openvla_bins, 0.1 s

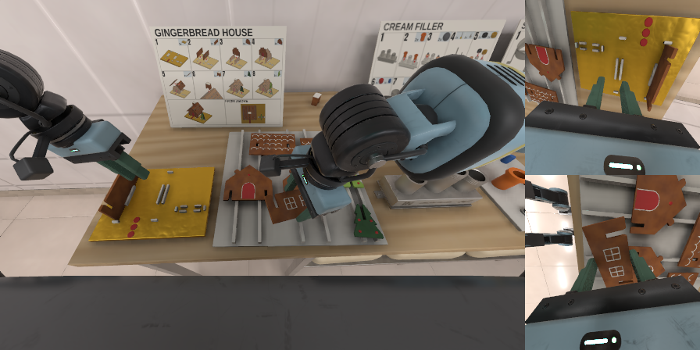R 71 56 368, -17 51 85, -30 -84 45, 59. L -280 -3 386, 25 54 80, -96 6 26, 29. Base. Head 0 54. Camera 432, 0 -59 -81

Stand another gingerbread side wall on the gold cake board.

115 121 128 137 104 116 113 146 119 129 110 146 128 73 128 128 128 128 128
